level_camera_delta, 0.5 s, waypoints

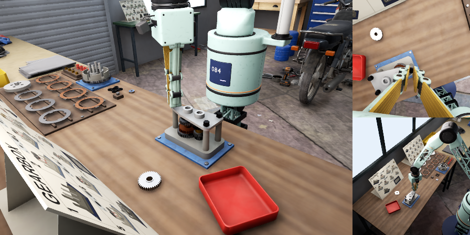R -16 298 622, 0 100 0, -28 0 96, 12. Base. Camera 1245, -2 50 86, 100 3 0

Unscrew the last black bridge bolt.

R500500501500403500488 B500500500
